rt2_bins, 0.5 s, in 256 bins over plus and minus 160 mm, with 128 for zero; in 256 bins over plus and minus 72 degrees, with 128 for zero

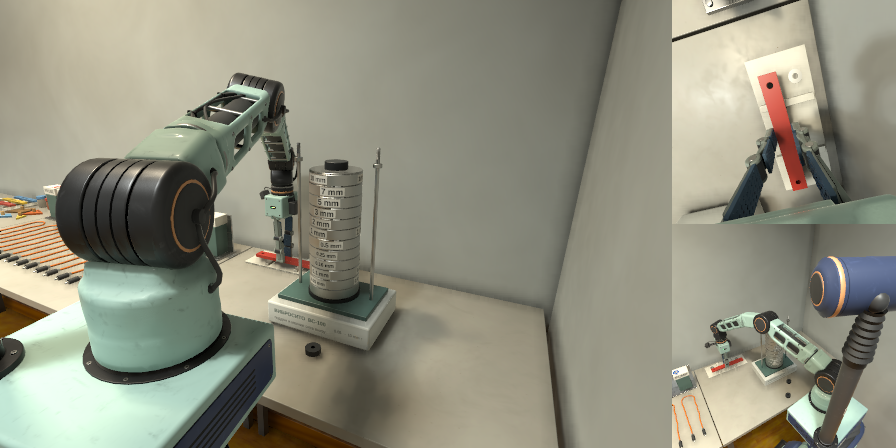R 669 179 44, -1 0 -100, 99 -11 0, 27. Base. Camera -240 -299 465, 90 31 -31, 33 -94 2

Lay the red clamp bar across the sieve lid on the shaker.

0 92 117 191 129 128 167 228 128 128 128
